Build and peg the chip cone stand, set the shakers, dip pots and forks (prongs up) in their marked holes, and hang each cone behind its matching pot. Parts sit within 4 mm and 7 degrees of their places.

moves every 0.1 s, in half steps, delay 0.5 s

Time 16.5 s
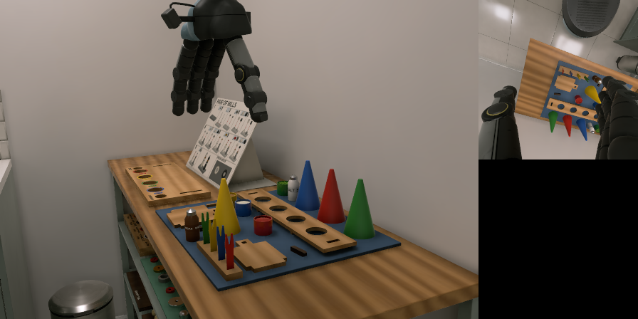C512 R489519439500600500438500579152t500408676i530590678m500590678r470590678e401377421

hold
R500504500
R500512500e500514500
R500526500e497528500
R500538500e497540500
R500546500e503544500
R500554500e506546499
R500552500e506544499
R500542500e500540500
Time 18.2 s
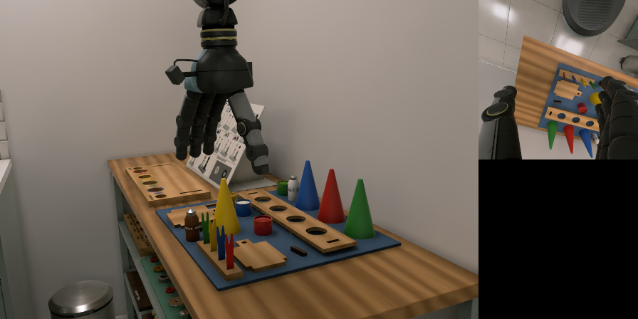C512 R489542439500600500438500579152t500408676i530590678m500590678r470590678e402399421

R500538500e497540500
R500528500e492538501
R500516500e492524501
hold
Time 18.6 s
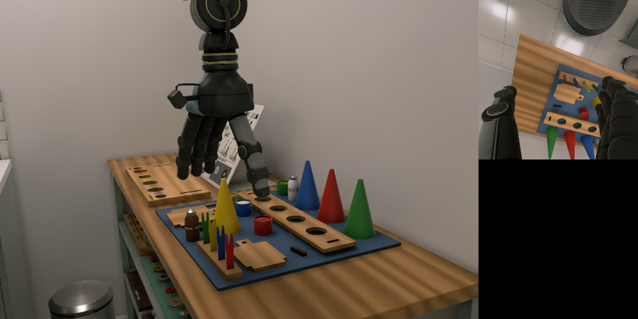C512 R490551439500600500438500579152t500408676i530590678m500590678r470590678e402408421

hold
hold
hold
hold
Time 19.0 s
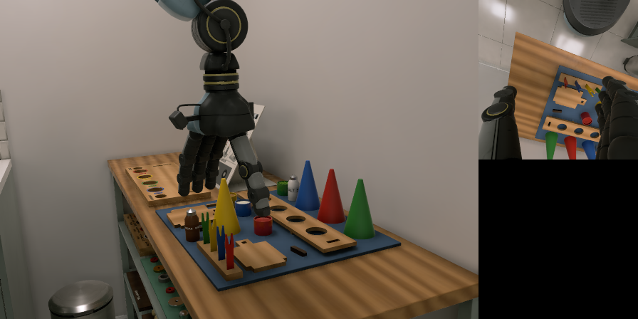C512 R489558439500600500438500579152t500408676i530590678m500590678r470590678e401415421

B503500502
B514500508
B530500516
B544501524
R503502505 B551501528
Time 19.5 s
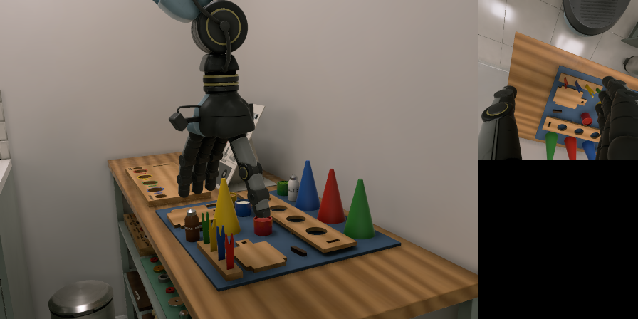C512 R489558439501600500438500579152t500408676i530590678m500590678r470590678e401416421

B552501528
B546501525
B535501520
R497500497 B519500510
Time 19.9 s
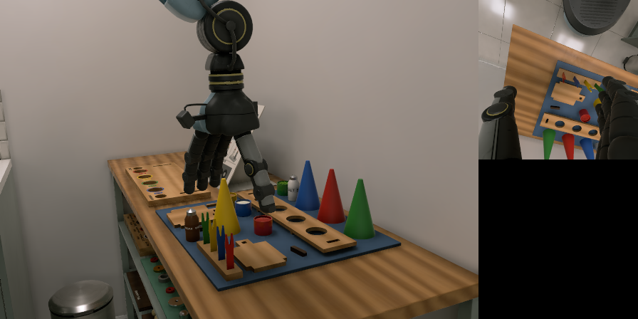C512 R495558449501600500436500577152t500408676i530590678m500590678r470590678e410416431

R497498494
hold
hold
hold
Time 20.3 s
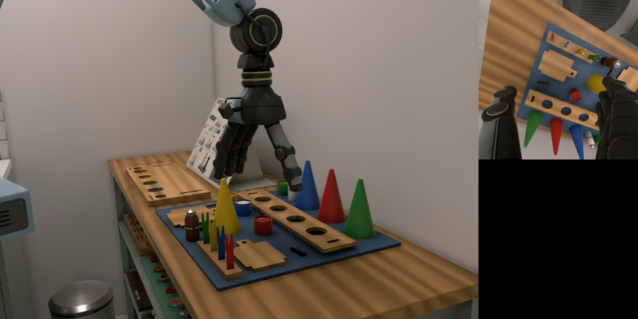C512 R509558477500600500430500571152t500408676i530590678m500590678r470590678e424416450

hold
hold
hold
hold
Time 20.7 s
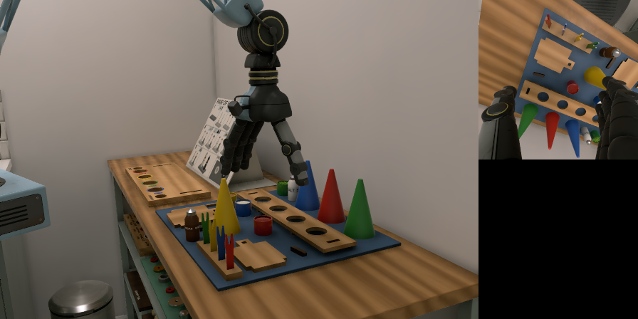C512 R510558480500600500429500571152t500408676i530590678m500590678r470590678e424416451

B505500500
B516500500
B526500500
B526500501
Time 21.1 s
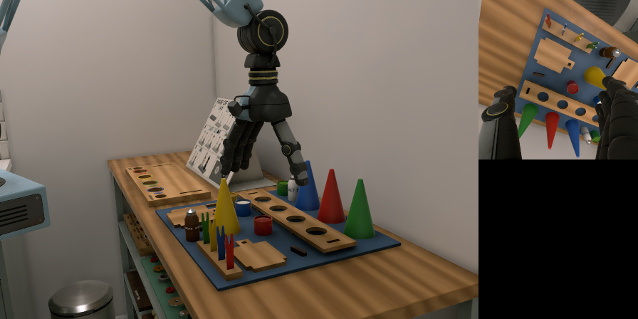C512 R510558480500600500429500571152t500408676i530590678m500590678r470590678e424416451

B515500501
hold
hold
hold
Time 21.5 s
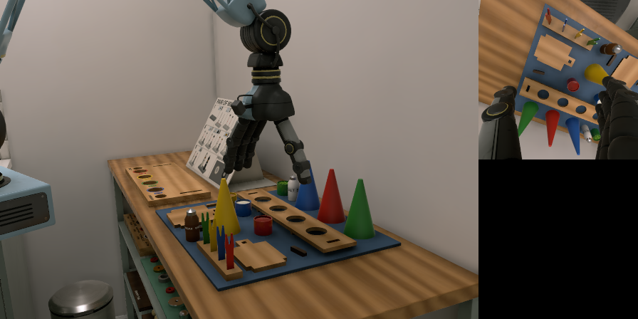C512 R514558484501600500429500571152t500408676i530590678m500590678r470590678e429416455

hold
hold
hold
B493500500
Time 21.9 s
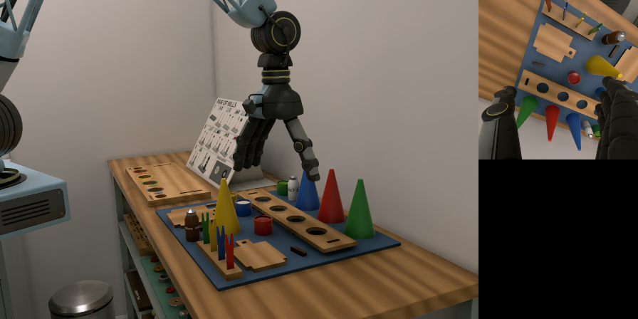C512 R517558487500600500429500571152t500408676i530590678m500590678r470590678e432416458

B479500500
B463500500
B453500500
B451500500
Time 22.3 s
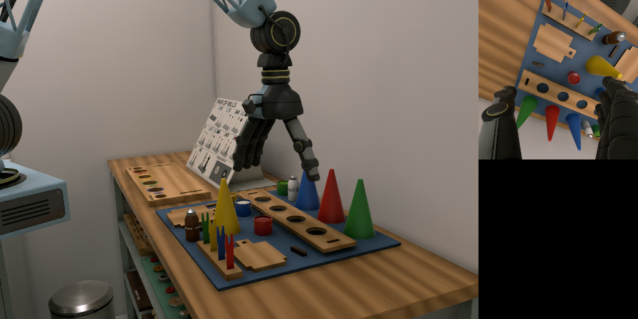C512 R517558487500600500429500571152t500408676i530590678m500590678r470590678e431416458

B457500500
B469500500
B485500500
hold
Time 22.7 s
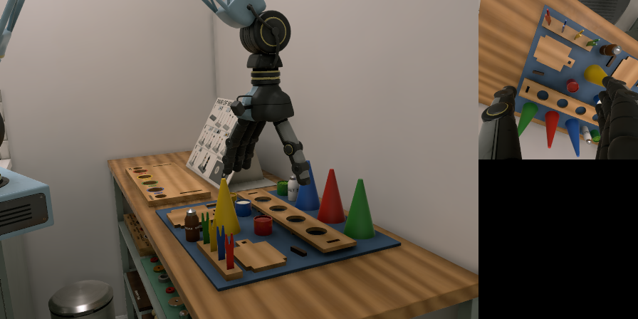C512 R507558477500600500429500571152t500408676i530590678m500590678r470590678e422416448

hold
hold
hold
R479492501500516500500t500503500i500497500m500497500r500497500
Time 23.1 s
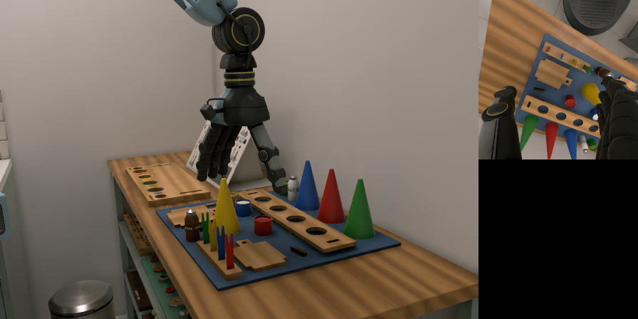C512 R497557467501600500429500570152t500408676i530590678m500590678r470590678e412416439

R458486506500534500500t500506500i500494500m500494500r500494500
R443484517499550499500t500509500i500491500m500491500r500491500
R442492530499562499500t500510500i500490500m500490500r500490500
R445500538500568500500t500510499i500490499m500490499r500490499
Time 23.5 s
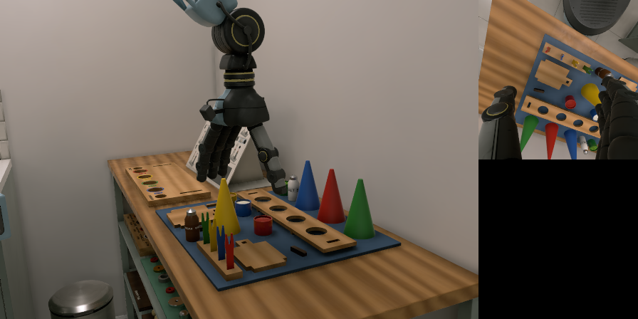C512 R498558468501600500429500570152t500408676i530590678m500590678r470590678e412416439

R449502542500570500500t500508499i500490499m500490499r500490499
R458502545500572500500t500507500i500490500m500490500r500490500
R463502545500572500500t500506500i500489500m500489500r500489500
R468502544500570500500t500507500i500489500m500489500r500489500
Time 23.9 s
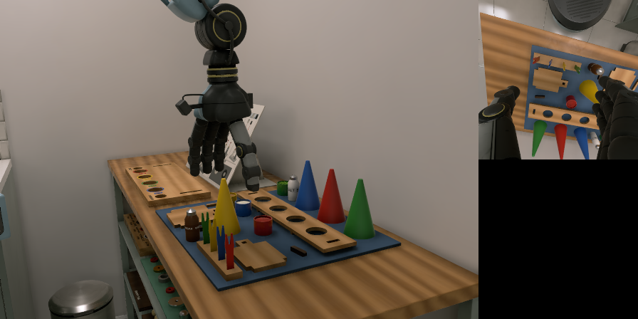C512 R489555470501600500452501588144t500415676i530582679m500582679r470582679e405412441

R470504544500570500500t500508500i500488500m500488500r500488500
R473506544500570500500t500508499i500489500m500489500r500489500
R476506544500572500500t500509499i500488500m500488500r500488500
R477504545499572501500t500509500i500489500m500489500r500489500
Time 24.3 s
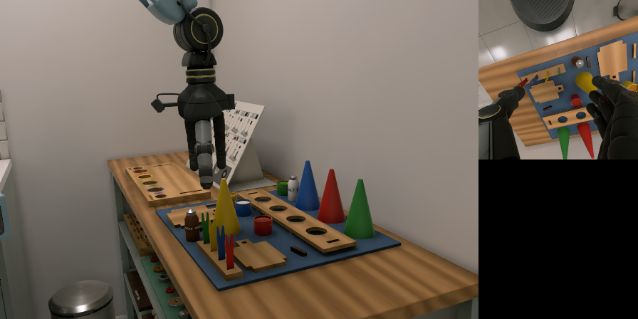C512 R477556481502600499511501599119t500426676i530567678m500567678r470567678e396409449

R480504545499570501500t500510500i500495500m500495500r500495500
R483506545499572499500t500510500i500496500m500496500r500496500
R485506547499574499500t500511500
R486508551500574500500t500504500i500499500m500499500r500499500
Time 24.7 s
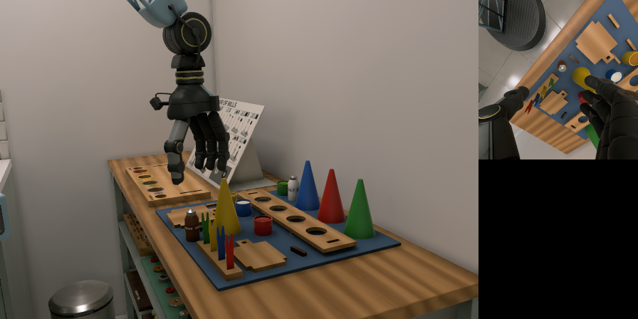C512 R472557490502600498560501580096t500435676i530554678m500554678r470554678e394409454

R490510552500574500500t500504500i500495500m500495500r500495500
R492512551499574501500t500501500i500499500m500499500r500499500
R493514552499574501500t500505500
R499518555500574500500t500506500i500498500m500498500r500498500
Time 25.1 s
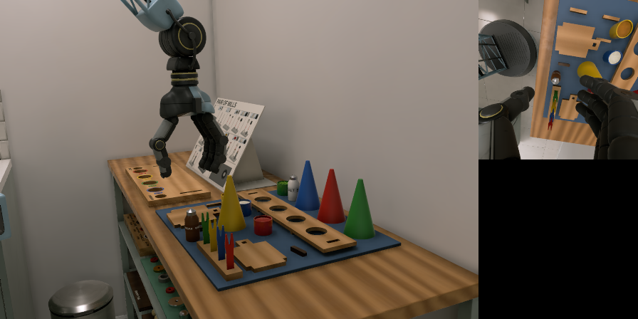C512 R467558500500600497593501537079t500445676i530547678m500547678r470547678e393410461

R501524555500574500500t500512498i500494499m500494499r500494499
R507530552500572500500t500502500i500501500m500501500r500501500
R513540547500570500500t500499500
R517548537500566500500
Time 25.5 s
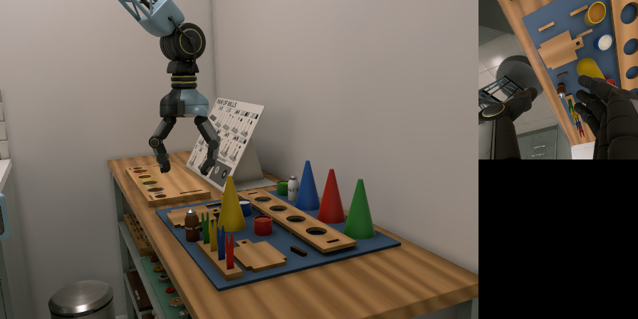C512 R466560511498600496598502481073t500449676i530545678m500545678r470545678e395412470

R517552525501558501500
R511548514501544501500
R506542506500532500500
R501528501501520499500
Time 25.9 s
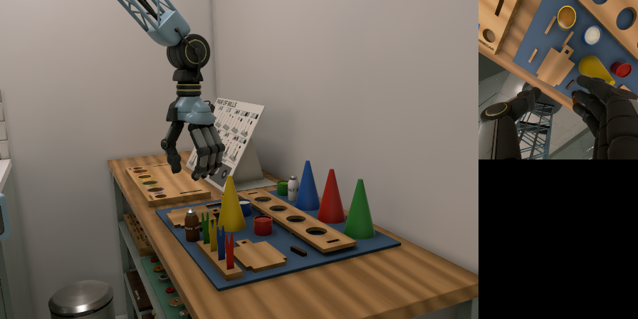C512 R467566522496600498578502438064t500455675i530543678m500543678r470543678e397416478

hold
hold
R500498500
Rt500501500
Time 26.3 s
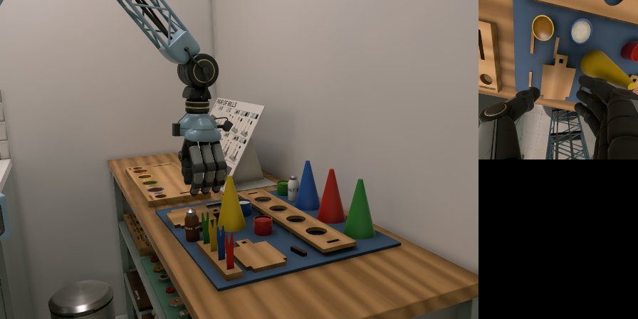C512 R470577526494600499546502411069t500453676i530546678m500546678r470545678e404424490

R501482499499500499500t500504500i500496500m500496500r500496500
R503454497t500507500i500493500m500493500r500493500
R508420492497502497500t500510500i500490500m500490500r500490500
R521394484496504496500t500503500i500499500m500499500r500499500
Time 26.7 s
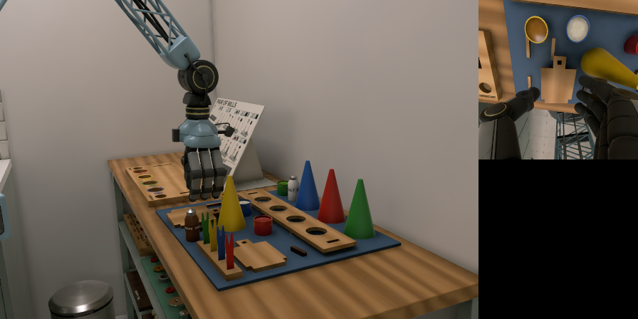C512 R470579526495600500543503410069t500453676i530546678m500546678r470546678e404424490

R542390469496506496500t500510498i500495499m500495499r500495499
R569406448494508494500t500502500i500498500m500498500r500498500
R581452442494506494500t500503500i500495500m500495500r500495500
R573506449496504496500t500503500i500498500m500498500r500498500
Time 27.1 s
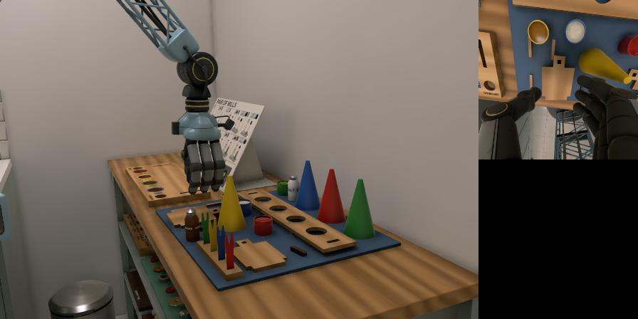C512 R471570526496600499542501409058t500458676i530540678m500540678r470540678e400420487

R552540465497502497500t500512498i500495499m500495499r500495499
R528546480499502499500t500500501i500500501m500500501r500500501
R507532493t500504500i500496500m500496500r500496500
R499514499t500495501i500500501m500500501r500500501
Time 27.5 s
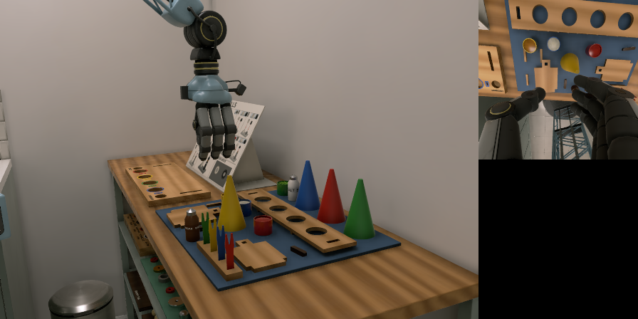C512 R484551516500600497538497408050t500463675i530536678m500536678r470536678e396416480

R500502500500500497500
Ri500501500m500501500r500501500
hold
R501510501
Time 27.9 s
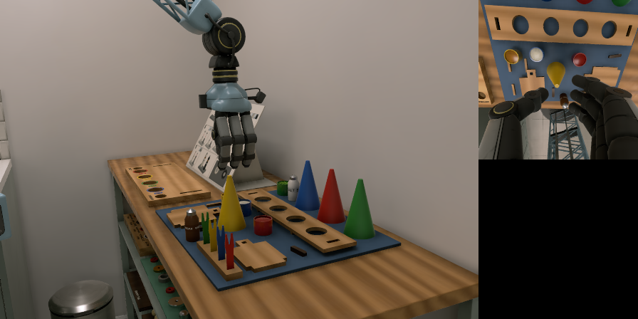C512 R491559511501600495537495407042t500468675i530534678m500534678r470534678e403420483

R501524501
R501540501e523514508
R501552501
R501558499
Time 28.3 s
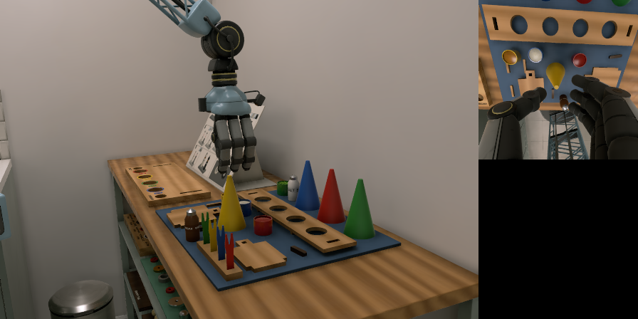C512 R491559511502600495537495407045t500465676i530533678m500533678r470533678e403420483

R500560500
R500550500
R500534500
R500516500
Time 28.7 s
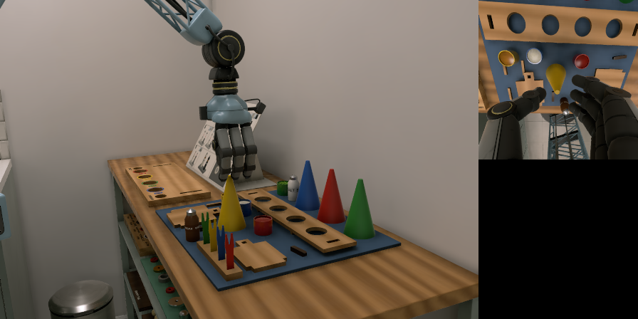C512 R491567511502600495537495407045t500465676i530533678m500533678r470533678e407423485

R499506499
hold
hold
hold
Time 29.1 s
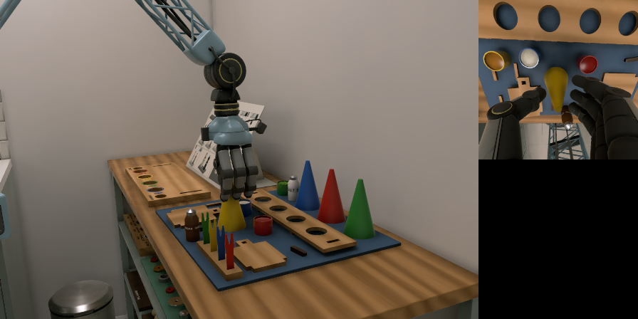C512 R491578512502600495537495407045t500465676i530533678m500533678r470533678e412427489

Rt500503500i500496500m500496500r500496500
Rt500507500i500493500m500493500r500493500
Rt500510500i500490500m500490500r500490500
Rt500501500i500499500m500499500r500499500
Rt500503499i500499499m500499499r500499499
Rt500505498i500498499m500498499r500498499
